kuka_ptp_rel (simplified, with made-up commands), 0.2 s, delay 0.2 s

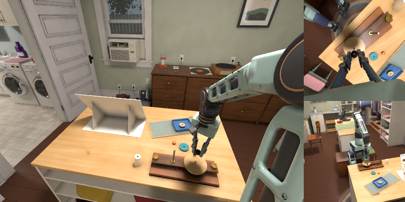R joints 43 17 34 115 -12 51 -144, 431 -99 159, -1 1 -100, 64 77 0, 23. Torso joints 385. Base. Camera 9 131 685, 85 -4 -52, -4 -100 0

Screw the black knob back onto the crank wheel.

PTP_REL {A1 -1.22, A2 2.45, A3 -1.19, A4 1.41, A5 -2.20, A6 -3.52, A7 1.91}
GRIP(11.8)
